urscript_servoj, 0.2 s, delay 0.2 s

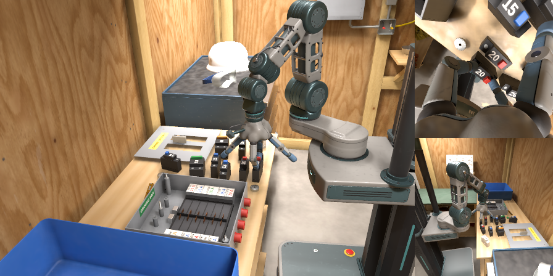R joints 40 -79 -3 141 -4 45 141, 353 55 69, -7 1 -100, -15 -99 0, 39, tips 0 -29 156, 122 0 140, 0 28 157, -122 0 140. Torso joints 563. Base. Camera 331 1069 704, 17 -87 -47, -99 -16 -6
servoj([0.6931, -1.3851, -0.0465, 2.4562, -0.0728, 0.7769, 2.4677])
rq_move(194)
set_thumb([0.000, -0.029, 0.156])
set_index([0.122, 0.000, 0.140])
set_middle([0.000, 0.028, 0.157])
set_ring([-0.122, 0.000, 0.140])
set_torso([0.563])
set_base([0.000, 0.000, 0.0000])

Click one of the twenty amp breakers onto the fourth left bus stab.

servoj([0.6952, -1.3844, -0.1208, 2.4185, -0.0824, 0.8882, 2.4777])
rq_move(219)
set_thumb([0.000, -0.010, 0.148])
set_index([0.110, 0.000, 0.149])
set_middle([0.000, 0.000, 0.143])
set_ring([-0.111, 0.000, 0.149])
set_base([0.000, 0.000, -0.0003])
